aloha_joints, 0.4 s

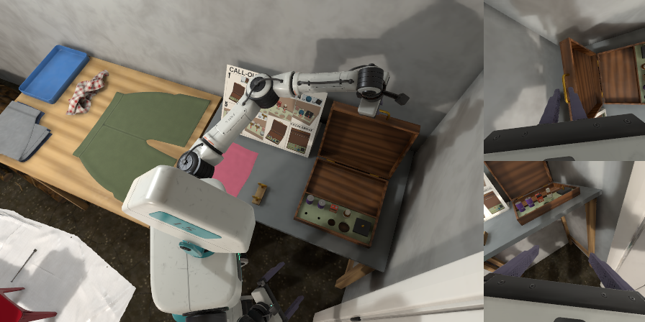R joints -34 40 -31 137 -4 -33 43, 300 -82 810, 65 51 -56, 36 -86 -37, 128. L joints 115 36 -95 59 80 -93 -14, 655 371 1186, 40 25 -88, -46 -78 -43, 22. Torso joints 376. Base. Camera 208 -226 2114, -1 46 -89, 99 -13 -8
[2.011, 0.624, -1.650, 1.027, 1.389, -1.619, -0.239, 0.17, -0.588, 0.697, -0.536, 2.394, -0.064, -0.577, 0.754, 1.00, 0.376, 0.000, 0.000, 0.000]

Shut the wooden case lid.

[1.956, 0.629, -1.651, 1.012, 1.369, -1.565, -0.246, 0.17, -0.589, 0.697, -0.536, 2.394, -0.064, -0.576, 0.754, 1.00, 0.376, 0.000, 0.000, 0.000]
